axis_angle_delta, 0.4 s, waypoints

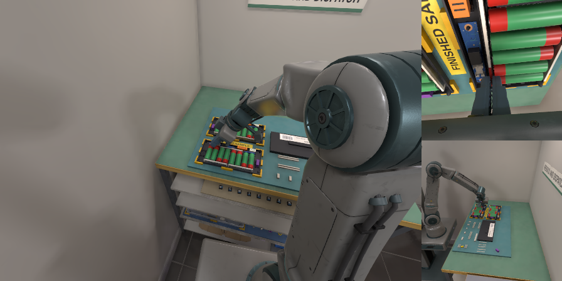R 448 234 41, 2 51 -86, -100 8 2, 2. Base. Camera 3 165 515, 69 13 -72, 18 -98 0

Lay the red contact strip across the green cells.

position: 0.0 0.0 0.4; rotation: -0.68 0.73 -0.07 0.1; gripper: 1.7
base: 0.0 0.0 0.0
